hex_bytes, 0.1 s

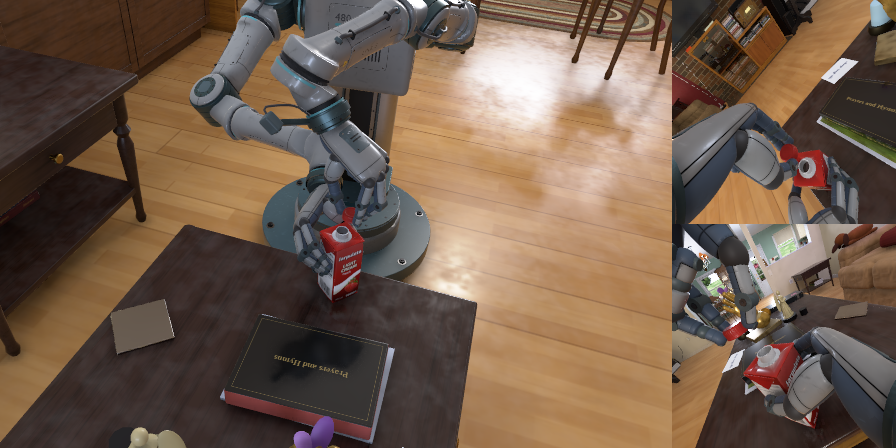R 44 602 633, 55 43 -71, -79 0 -61, 48, tips 15 13 123, 21 77 123, 5 76 123, -12 75 120, -28 74 108. L 56 505 630, 0 100 0, -83 0 56, 19, tips 15 -29 121, 24 -62 123, 6 -63 122, -8 -28 64, -17 -31 56. Camera 683, 4 64 76, 100 -6 0

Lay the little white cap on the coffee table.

8188E976C7EA7F8813A3F81480680280080080080080080080080080080080080084D7DE7F18017F98B7F518008008007FD7F980D800800800800800800800800800
